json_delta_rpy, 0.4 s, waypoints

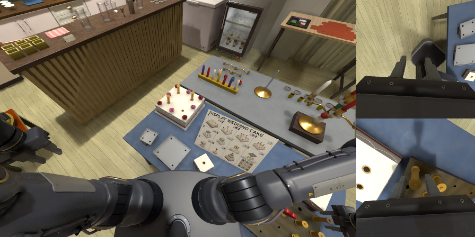R -32 -689 66, 0 0 -100, -98 18 0, 41. L 198 441 381, 0 0 -100, 58 -82 0, 41. Base. Head -1 56. Camera 42 -3 828, 56 -1 -83, -3 -100 0

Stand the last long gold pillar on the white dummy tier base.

{"right": {"position": {"x": 0.2, "y": -0.9, "z": -10.5}, "rotation": {"roll": -0.1, "pitch": 0.0, "yaw": 0.0}, "grip": 0.20}, "left": {"position": {"x": 0.1, "y": 0.0, "z": 0.0}}}
